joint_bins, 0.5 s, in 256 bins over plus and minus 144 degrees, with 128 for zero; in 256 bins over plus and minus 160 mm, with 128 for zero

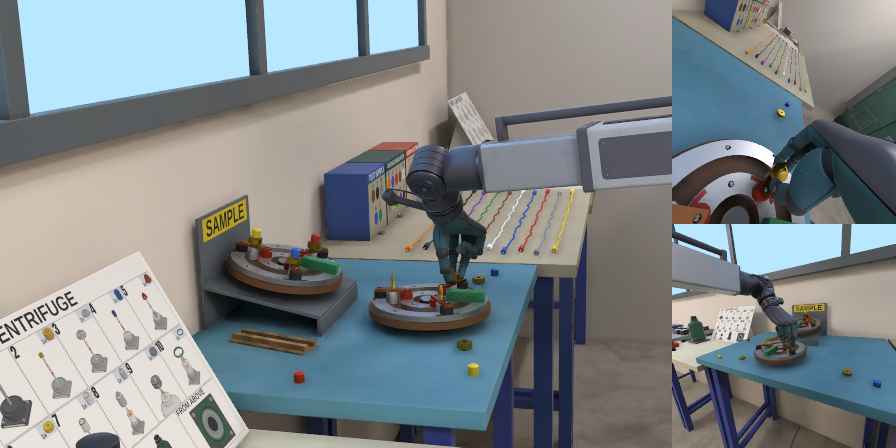R joints 12 83 137 -37 -87 99, 631 -241 923, 2 0 -100, -30 -95 -1, 16, tips 15 31 121, 24 63 123, 6 62 122, -8 29 65, -17 31 57. Torso joints 700. Base. Camera 369 1379 1369, 28 -94 -21, -96 -27 -4

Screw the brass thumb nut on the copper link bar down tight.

131 129 195 141 107 163 4 128 128 128 128 128 128 128 128 128 128 128 128 128 128 128 128 128 128 128
